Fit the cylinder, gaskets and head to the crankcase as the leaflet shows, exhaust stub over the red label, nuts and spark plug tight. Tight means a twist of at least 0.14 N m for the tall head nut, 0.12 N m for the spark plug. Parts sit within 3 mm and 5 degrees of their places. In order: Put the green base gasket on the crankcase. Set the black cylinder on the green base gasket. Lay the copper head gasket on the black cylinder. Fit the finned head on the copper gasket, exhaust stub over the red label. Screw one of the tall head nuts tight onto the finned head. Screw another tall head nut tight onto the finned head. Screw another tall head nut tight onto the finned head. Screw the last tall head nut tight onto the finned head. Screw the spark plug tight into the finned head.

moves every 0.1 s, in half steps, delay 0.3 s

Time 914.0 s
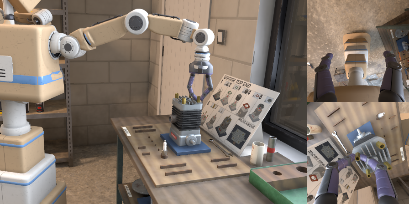C516 R550575541500600500406500533007t500487646i500511646e485504555 L369580641500600500598500481126t500575646i500426647e316502648

R495496497500618500500
R493498496500620500500
R493498496500620500500
R494496499500618500500
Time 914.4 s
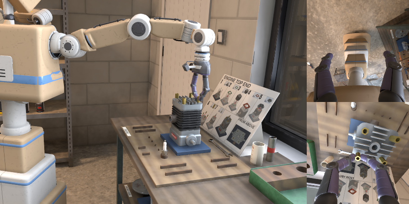C516 R550575541500600500472500596008t500488646i500512647e488511558 L369580641500600500598500481126t500575646i500426647e316502648

R494498499500616500500
R494498499500616500500
R494498499500620500500
R494496499500620500500
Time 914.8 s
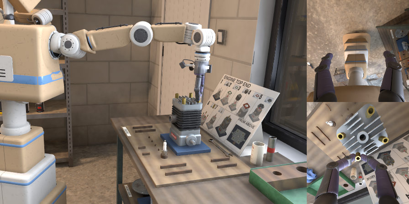C516 R550575541500600500553500585008t500488646i500512647e489517560 L369580641500600500598500481126t500575646i500426647e316501648

R495496497500618500500
R495498497500620500500
R494498499500612500500
R494496499500572500500
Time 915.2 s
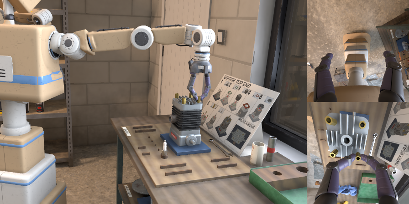C516 R550575541500600500596500527008t500488646i500512647e490519560 L369580641500600500598500481126t500575646i500426647e316502648

R494496499500530500500
hold
hold
hold
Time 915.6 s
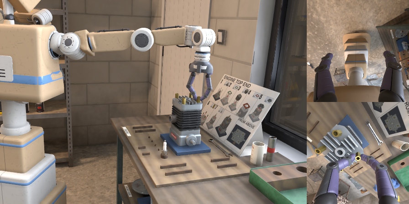C516 R550575542500600500590500457008t500488646i500512647e490521560 L369580641500600500598500481126t500575646i500426647e316502648

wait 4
R492492498t500506498i500490496
R492488498500492500500t500500499i500499500
R493490496500454500500t500498500i500502500e497484496
R493492496501410498500t500496500i500504500e496482498
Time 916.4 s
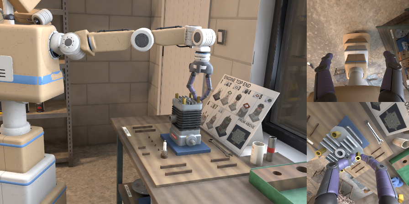C516 R550575541500600500589500455008t500488646i500512647e490521560 L369580641500600500598500481126t500575646i500426647e316502648

R494494499501388498500t500495500i500505499e497484496
R494496499500380500500t500495500i500505499
R496498500499382502500t500498500i500503499
R494498499500382500500i500501500
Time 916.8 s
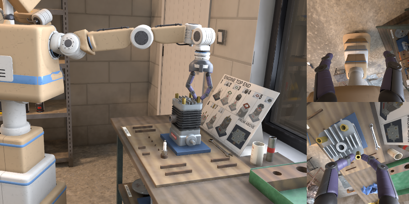C516 R550574541500600500600500495015t500484646i500516647e490518560 L368580641500600500598500481126t500575646i500426647e316501648

R494496499500384500500
R494496499500380500500i500499500
R495496497500380500500i500499500
R495496497500380500500
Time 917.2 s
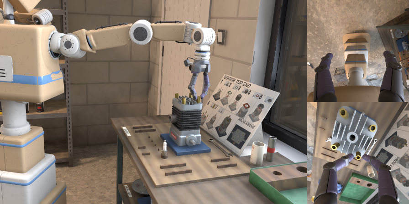C516 R550574541500600500571500571021t500481646i500519646e489513559 L369580641500600500598500481126t500575646i500426647e316501648

R496498500500382500500
R496496500500382500500
R496496500500380500500
R496496498501382498500
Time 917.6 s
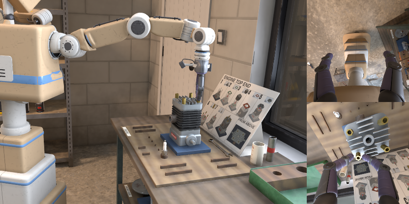C516 R550574541500600500494500600020t500481646i500518646e486507556 L369580641500600500598500481126t500575646i500426647e316501648

R496496498501382498500
R495496497500382500500
R496496498500382500500
R496498498502380501500
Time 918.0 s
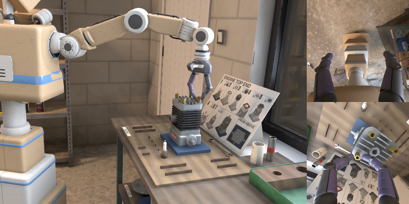C516 R550574541500600500421500562020t500481646i500518646e484502555 L369580641500600500598500481126t500575646i500426647e316501648

R496498498502384501500
R496498498501380498500
R496496500501380498500
R496496500500382500500
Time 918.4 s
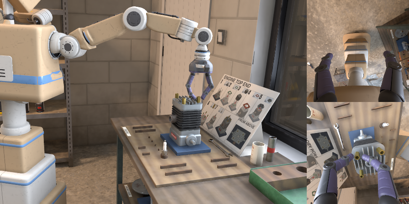C516 R549574541499600500402499482020t500481646i500518646e483501554 L369580641500600500598500481126t500575646i500426647e316501648

R496496500502384501500
R496496498502382501500
R496498498502382501500
R496498498500380500500
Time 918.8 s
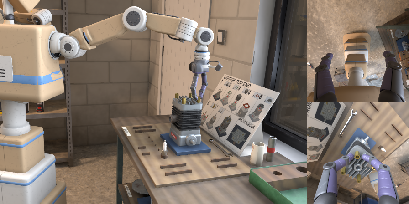C516 R549574541500600499448499415020t500481646i500518646e484502553 L369580641500600500598500481126t500575646i500426647e316501648

R496498500500380500500
R494496499502382501500
R494496499502380501500
R494498499502388501500
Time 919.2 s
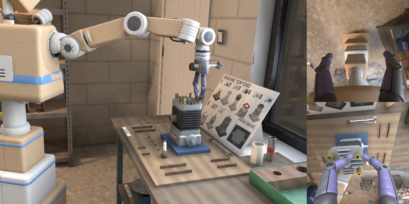C516 R550574541500600499529499404020t500481646i500518646e485507550 L369580641500600500598500481126t500575646i500426647e316501648

R496498500500428500500
R496498500500472500500
hold
hold
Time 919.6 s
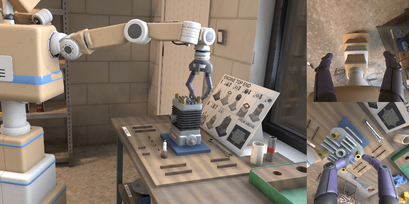C516 R550574541500600500589500454020t500481646i500518646e486513546 L369580641500600500598500481126t500575646i500426647e316501648

R494498499t500505500i500495500
hold
Rt500505500
R494498499501508498500t500505500i500495500
R494498499501548498500t500505500i500499500
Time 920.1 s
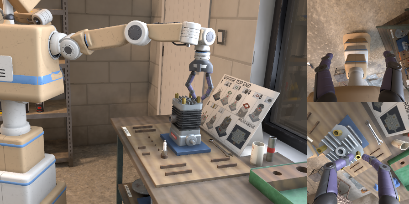C516 R550574541500600500591500459018t500483646i500517646e486514546 L369580641500600500598500481126t500575646i500426647e316501648

R495498497500594500500t500503499i500495498
R496498498500618500500t500507496i500487494
R496498498500620500500t500511494i500481491
R496496498500622500500t500512494i500481491
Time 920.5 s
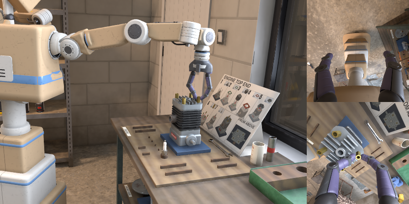C516 R550574541500600500585500448010t500488647i500514647e486513546 L369580641500600500598500481126t500575646i500426647e316501648

R494496499500622500500t500513494i500482492
R496496498499622497500
R495496497498620499500
R495496497498622499500
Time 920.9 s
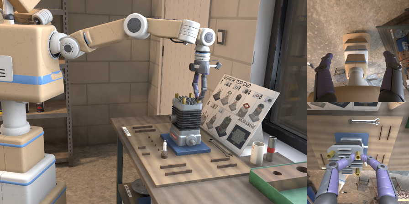C516 R550574541499600500516500401008t500488646i500512646e485508549 L369580641500600500598500481126t500575646i500426647e316501648

R495496497500618500500
R495496497500590500500
R495496497500560500500
R495496497498544499500
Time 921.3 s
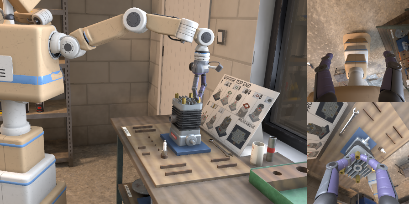C516 R550574542500600500435500424008t500488646i500512646e484502552 L369580641500600500598500481126t500575646i500426647e316501648

R495496497498540499500
R495496497500540500500
R495496497500544500500
R495496497500570500500i500484493
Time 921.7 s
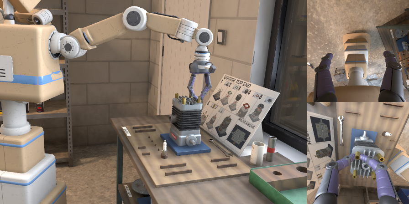C516 R550574542500600500406500466008t500487646i500511646e483501553 L369580641500600500598500481126t500575646i500426647e316501648

R493496496500602500500
R493496496500618500500
R493496496500622500500
R493496496502622501500
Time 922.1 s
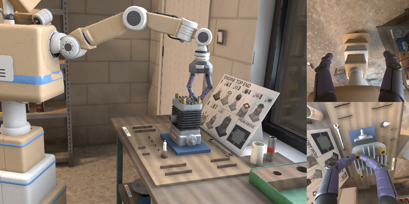C516 R550574542500600500400500503008t500487646i500511646e483500554 L369580641500600500598500481126t500575646i500426647e316501648

R493496496502624501500
R493496496500624500500
R492496498500622500500
R492496498500622500500
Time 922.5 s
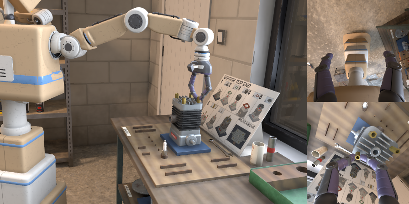C516 R550574542500600500435500576008t500487646i500512646e484502554 L369580641500600500598500481126t500575646i500426647e316501648

R492496498502622501500
R492496498500622500500
R491496500500620500500
R493496501500624500500
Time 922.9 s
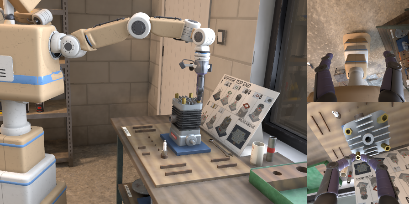C516 R550574541500600500517500598008t500488646i500512646e487508557 L369580641500600500598500481126t500575646i500426647e316501649

R494496499501624498500
R494496499501622498500
R494496499501620498500
R494496499502622501500
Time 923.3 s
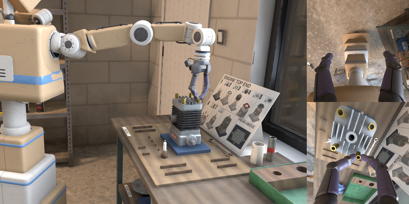C516 R550574541500600499592501539008t500489645i500513646e489516560 L369580641500600500598500481126t500575646i500426647e316501649

R494496499500614500500
R494496499500574500500
R496496500501530498500
hold
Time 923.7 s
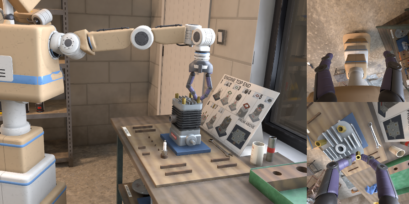C516 R550574541500600500594500465008t500489645i500513646e490519560 L369580641500600500598500481126t500575646i500426647e316501648

hold
R496494500t500509496i500486494
R496492500500492500500t500503499i500495499
R495492497500452500500t500499500i500501500
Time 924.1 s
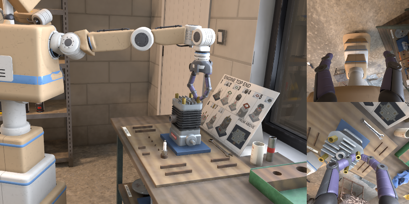C516 R550574541500600500578500437008t500489645i500513646e490520560 L369580641500600500598500481126t500575646i500426647e316501648

R494492499500410500500t500497500i500503500
R494494499500386500500t500496499i500505499
R494496499500380500500
R494496499500378500500i500502500e498488495
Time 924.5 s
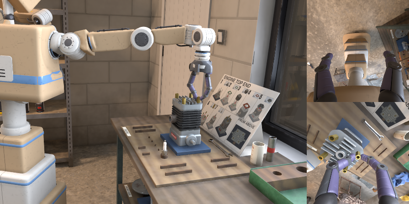C516 R550574541500600500589500455011t500486646i500514647e490519560 L369580641500600500598500481126t500575646i500426647e316501648

R494498499500380500500t500499500
R495498497500382500500t500499501
R495496497500382500500t500499501
R494496499500380500500
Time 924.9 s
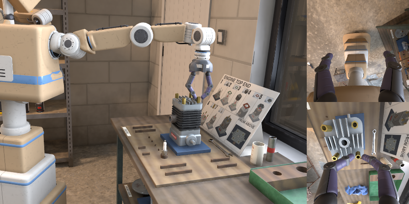C516 R550573541500600500596500527018t500483645i500518646e489516560 L369580641500600500598500481126t500575646i500426647e316502648

R494496499500380500500t500499500
R494496499500380500500
R496496500500382500500
R496496498501382498500
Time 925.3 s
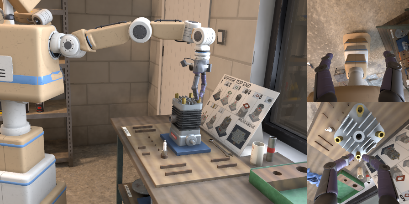C516 R550574541500600500545500590020t500482646i500518646e488510558 L369580641500600500598500481126t500575646i500426647e316502648

R496498498500384500500
R496498498500382500500
R496496498500382500500
R494496499501382498500
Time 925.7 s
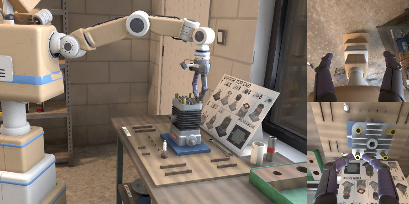C516 R550574541500600500462500592020t500481646i500518646e485504555 L369580641500600500598500481126t500575646i500426647e316502648

R494496499501382498500
R496496498501384498500
R496496498500382500500
R496498498500380500500
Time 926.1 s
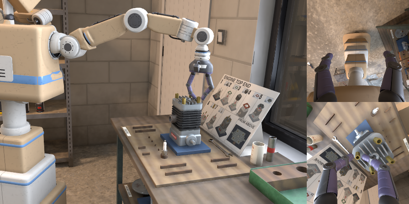C516 R549574541500600500403500523020t500481646i500518646e483500554 L369580641500600500598500481126t500575646i500426647e316502648

R496498498502382501500
R498496499502382501500
R496496500500380500500
R496496500501380498500
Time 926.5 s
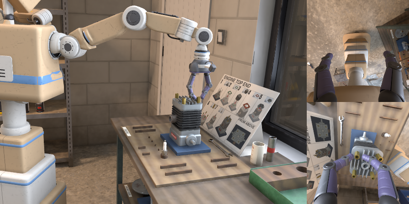C516 R549574541500600499413500451020t500481646i500518646e483501553 L369580641500600500598500481126t500575646i500426647e316502648

R496498500502384501500
R496498498502384501500
R496498498500382500500
R494496499500384500500
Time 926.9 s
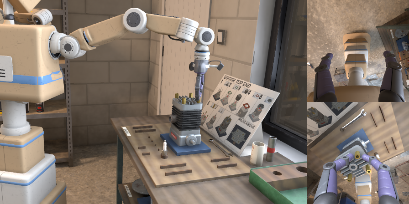C516 R550574541500600499479499402020t500481646i500518646e484504552 L369580641500600500598500481126t500575646i500426647e316502648

R494496499500390500500
R494498499502428501500
hold
R496498500500496500500
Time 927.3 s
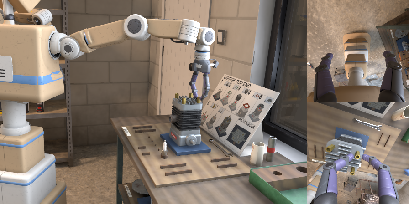C516 R550573541500600499559499419020t500481646i500518646e486510548 L369580641500600500598500481126t500575646i500426647e316502648

hold
hold
R494498499t500505500i500496500
R494500499
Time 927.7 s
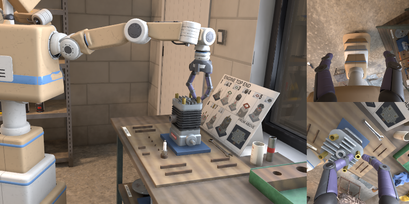C516 R550574541500600499582500442020t500481646i500518646e486513547 L369580641500600500598500481126t500575646i500426647e316502648

Rt500505500i500495500
R496498500501508498500t500505500i500495500
R496496500501548498500t500505500i500495500
R495496497500592500500t500502499i500496499
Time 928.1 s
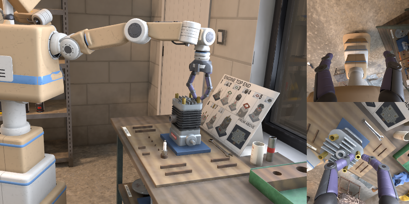C516 R550574541500600499581500442014t500485646i500516646e486513547 L369580641500600500598500481126t500575646i500426647e316502648

R495498497502616501500t500507496i500489495
R495498497500618500500t500512494i500482491
R496498500500620500500t500513494i500482491
R496496500498622499500t500514494
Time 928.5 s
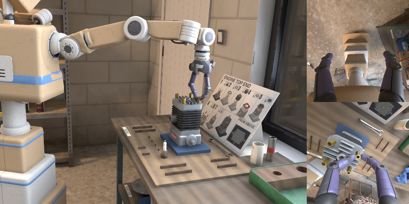C516 R550574541500600500558500419010t500487647i500513647e486510548 L369580641500600500598500481126t500575646i500426647e316502648

R496496500501622498500
R495496497500620500500
R495496497500618500500
R495496497498620499500
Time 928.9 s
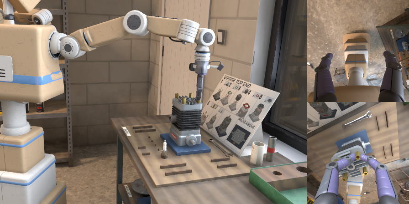C516 R550574541500600500477500403008t500488646i500512646e484505551 L369580641500600500598500481126t500575646i500426647e316502648

R495496497498622499500
R495496497500618500500
R495496497500618500500
R495496497499620502500
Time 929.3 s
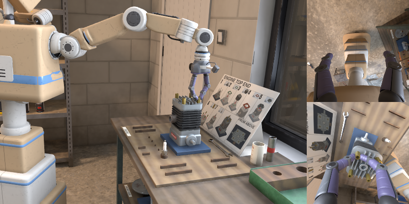C516 R550574542500600500407500464008t500487646i500511646e483501553 L369580641500600500598500481126t500575646i500426647e316501648

R495496497499620502500
R495496497500622500500
R493496496500620500500
R493496496500620500500
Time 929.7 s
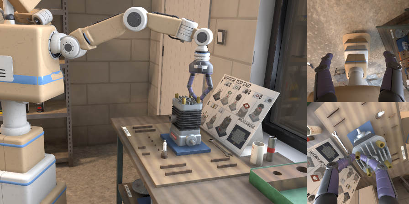C516 R550574542500600500407500536008t500487646i500512646e484501554 L369580641500600500598500481126t500575646i500426647e316501648

R492496498500620500500
R492496498500622500500
R492496498500622500500
R494496499500622500500
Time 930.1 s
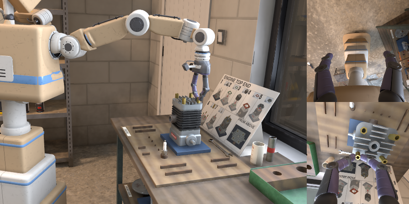C516 R550574541500600500476500597008t500488646i500512646e486506556 L369580641500600500598500481126t500575646i500426647e316501648

R494496499500620500500
R494496499502620501500
R494496499501618498500
R494496499501622498500
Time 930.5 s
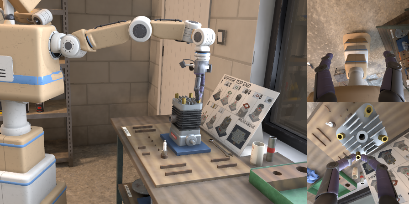C516 R550574541500600500549500587008t500488646i500512646e488511558 L369580641500600500598500481126t500575646i500426647e316502648

R494496499500622500500
R494496499500614500500
R494496499500586500500
R494496499501558498500
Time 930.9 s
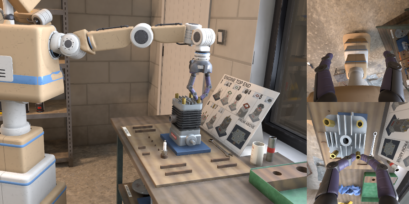C516 R550574541500600500598500519008t500488646i500512646e490517560 L369580641500600500598500481126t500575646i500426647e316502648

R494496499501544498500
R496496500500540500500
R496496500500540500500
R494496499500538500500
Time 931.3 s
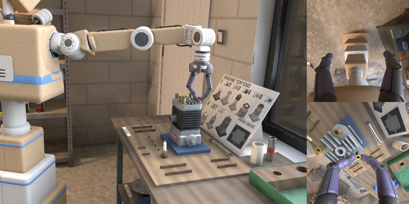C516 R550574541500600500590500457008t500488646i500512646e490519560 L369580641500600500598500481126t500575646i500426647e316502648

R494496499501524498500
R495496497500508500500
hold
R494496499500500500500
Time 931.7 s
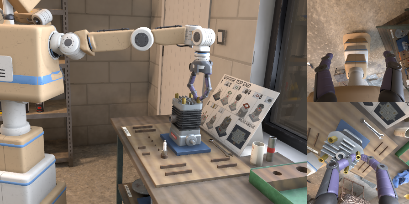C516 R550574541500600500575500433008t500488646i500512646e490520560 L369580641500600500598500481126t500575646i500426647e316502648

hold
hold
R496492498t500509496i500486494
R496490498500492500500t500503499i500495499
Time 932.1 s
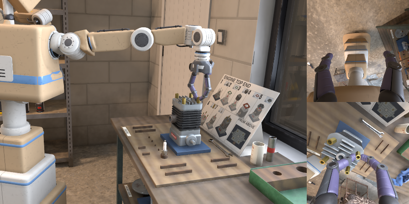C516 R550574541500600500572500431008t500488646i500512646e490520560 L369580641500600500598500481126t500575646i500426647e316502648

R494490499501452498500t500499500i500501500
R494492499501410498500t500498500i500503500
R494494499500386500500t500497499i500505499
R494498499500382500500e498494499
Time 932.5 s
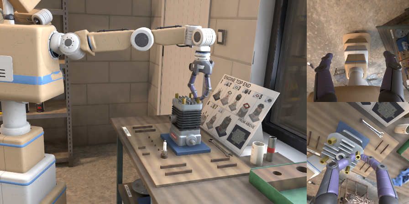C516 R550574541500600500575500434009t500487646i500513646e490520560 L369580641500600500598500481126t500575646i500426647e316502648

R494498499500382500500i500502500
R494498499500380500500t500498500
R495496497500380500500
R495496497500380500500t500498501
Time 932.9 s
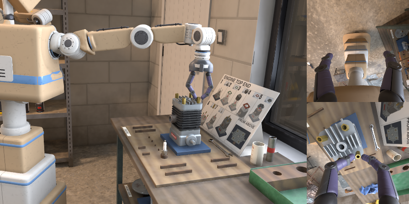C516 R550574541500600500600500508017t500484645i500517646e489517560 L369580641500600500598500481126t500575646i500426647e316502648

R494496499500380500500
R494498499500380500500
R494496499501382498500
R496496500501382498500
